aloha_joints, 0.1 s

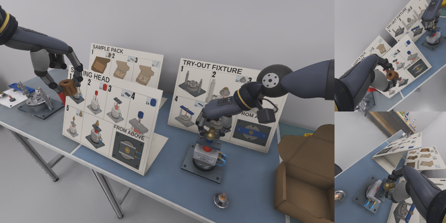R joints 129 41 -134 109 -42 35 142, 485 -109 159, 0 0 -100, 26 96 1, 23, tips 15 26 124, 25 64 125, 7 65 125, -10 43 56, -22 42 51. L joints 98 66 -57 111 98 -90 17, 465 270 332, 0 0 -100, -86 51 0, 25, tips 16 -26 124, 24 -66 125, 7 -66 125, -10 -43 56, -22 -42 51. Torso joints 671. Base. Camera 135 5 533, 77 5 -64, 6 -100 0
[1.702, 1.157, -0.995, 1.935, 1.702, -1.578, 0.298, 0.26, 0.016, -0.026, 0.124, 0.024, -0.066, 0.125, 0.007, -0.066, 0.125, -0.010, -0.043, 0.056, -0.022, -0.042, 0.051, 2.254, 0.717, -2.336, 1.905, -0.738, 0.610, 2.470, 0.24, 0.015, 0.026, 0.124, 0.025, 0.064, 0.125, 0.007, 0.065, 0.125, -0.010, 0.043, 0.056, -0.022, 0.042, 0.051, 0.671, 0.000, 0.000, 0.000]

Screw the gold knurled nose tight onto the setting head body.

[1.702, 1.157, -0.995, 1.935, 1.701, -1.578, 0.298, 0.11, 0.017, -0.039, 0.121, 0.023, -0.059, 0.123, 0.006, -0.061, 0.123, -0.010, -0.043, 0.056, -0.022, -0.042, 0.051, 2.261, 0.711, -2.344, 1.903, -0.739, 0.606, 2.484, 0.28, 0.015, 0.024, 0.124, 0.024, 0.068, 0.125, 0.007, 0.068, 0.125, -0.010, 0.042, 0.056, -0.021, 0.042, 0.051, 0.671, 0.000, 0.000, 0.000]
